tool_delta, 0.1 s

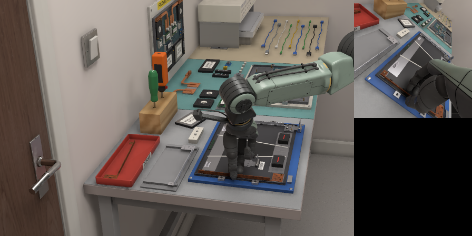R 120 732 1248, -5 98 -18, 25 19 95, 13, tips 20 40 149, 31 71 150, 9 73 150, -13 49 79. Base. Camera 753, -2 42 91, 100 5 0

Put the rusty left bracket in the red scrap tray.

R500500502500500500495t500504500i500498501m500496500r500500500 B500500500
